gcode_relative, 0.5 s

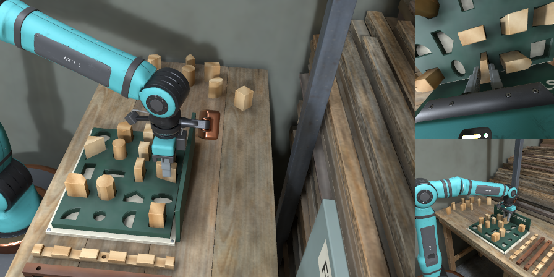R 605 -157 60, 0 1 -100, 6 100 1, 20. Camera 695 -863 791, 0 75 -67, 100 3 4

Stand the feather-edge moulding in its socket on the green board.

G91 G1 X0.0 Y0.3 Z1.5 A0.0 B0.0 C0.0 S35.3
